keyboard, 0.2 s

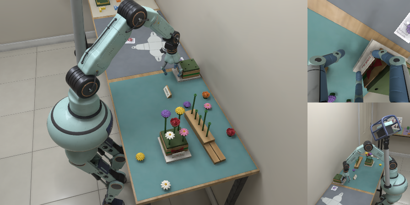R 115 1051 1272, 10 100 2, 97 -10 23, 74, tips 0 -46 146, 38 23 147, -38 23 147. Base. Camera 1944, 0 72 69, 100 1 0

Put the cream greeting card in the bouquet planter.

> r2 z9 index 1 0 0 middle -2 0 0
